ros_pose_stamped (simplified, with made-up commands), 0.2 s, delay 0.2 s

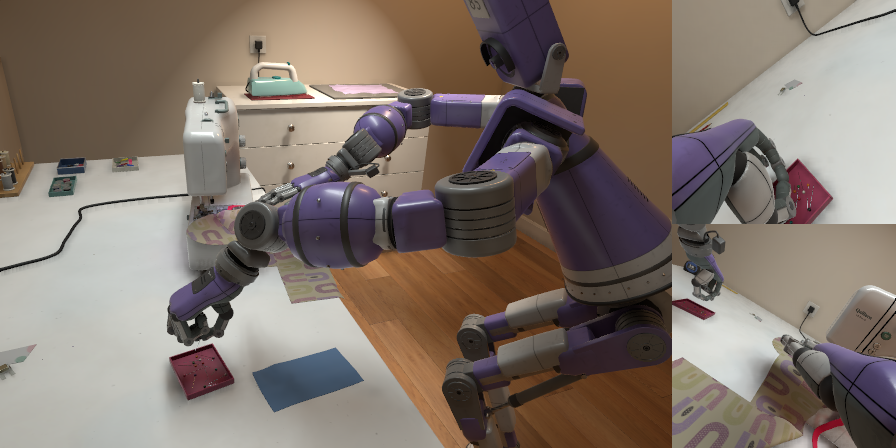R 534 205 821, 13 27 -95, 68 67 29, 29, tips 56 104 74, 27 143 96, 4 153 101, -18 144 98. L 505 602 783, 0 0 -100, -74 -67 0, 0, tips 18 -38 107, 20 -52 108, 7 -45 64, -10 -42 56. Camera 90 1084 1277, 34 -84 -42, -92 -40 4
right_pose: {position: {x: 0.5337, y: 0.2047, z: 0.8208}, orientation: {x: 0.374, y: 0.915, z: 0.152, w: 0.011}}
right_gripper: {position: 0.0294}
right_thumb: {thumb_x: 0.0559, thumb_y: 0.1040, thumb_z: 0.0742}
right_index: {index_x: 0.0271, index_y: 0.1434, index_z: 0.0964}
right_middle: {middle_x: 0.0039, middle_y: 0.1533, middle_z: 0.1008}
right_ring: {ring_x: -0.0179, ring_y: 0.1444, ring_z: 0.0978}
left_pose: {position: {x: 0.5054, y: 0.6015, z: 0.7830}, orientation: {x: 0.914, y: -0.406, z: 0.000, w: 0.001}}
left_gripper: {position: 0.0000}
left_thumb: {thumb_x: 0.0177, thumb_y: -0.0383, thumb_z: 0.1065}
left_index: {index_x: 0.0202, index_y: -0.0518, index_z: 0.1083}
left_middle: {middle_x: 0.0066, middle_y: -0.0448, middle_z: 0.0636}
left_ring: {ring_x: -0.0100, ring_y: -0.0421, ring_z: 0.0563}

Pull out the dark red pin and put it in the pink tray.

right_pose: {position: {x: 0.4894, y: 0.1367, z: 0.8432}, orientation: {x: 0.396, y: 0.906, z: 0.149, w: 0.012}}
right_gripper: {position: 0.0291}
right_thumb: {thumb_x: 0.0558, thumb_y: 0.1037, thumb_z: 0.0749}
right_index: {index_x: 0.0272, index_y: 0.1434, index_z: 0.0963}
right_middle: {middle_x: 0.0040, middle_y: 0.1532, middle_z: 0.1007}
right_ring: {ring_x: -0.0178, ring_y: 0.1445, ring_z: 0.0977}
left_pose: {position: {x: 0.4998, y: 0.6197, z: 0.7451}, orientation: {x: 0.914, y: -0.405, z: 0.001, w: -0.001}}
left_thumb: {thumb_x: 0.0186, thumb_y: -0.0437, thumb_z: 0.1037}
left_index: {index_x: 0.0205, index_y: -0.0467, index_z: 0.1051}
left_middle: {middle_x: 0.0066, middle_y: -0.0443, middle_z: 0.0637}
left_ring: {ring_x: -0.0099, ring_y: -0.0422, ring_z: 0.0562}
